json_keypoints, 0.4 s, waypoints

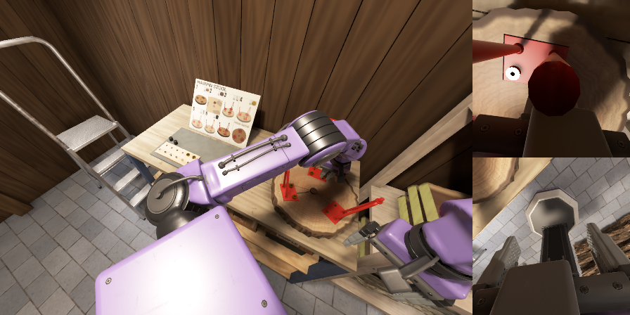R 356 -44 277, 0 0 -100, 0 -100 0, 94. L 652 199 70, 12 7 -99, 50 -87 0, 16. Base. Head 58 49. Camera 92 66 664, 35 56 -75, 85 -53 0
{"right": {"points": [356.2, -43.8, 396.8, 356.3, 13.2, 276.8, 356.1, -100.8, 276.8]}, "left": {"points": [637.9, 190.7, 188.4, 661.4, 183.3, 69.5, 643.2, 215.0, 69.6]}, "base": [0.0, 0.0, 0.000], "head": [1.013, 0.854]}

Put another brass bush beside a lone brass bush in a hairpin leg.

{"right": {"points": [356.0, -43.7, 396.9, 356.2, 13.4, 276.9, 356.0, -100.6, 276.8]}, "left": {"points": [638.3, 189.7, 179.5, 657.8, 189.3, 60.6, 647.6, 207.1, 60.7]}}
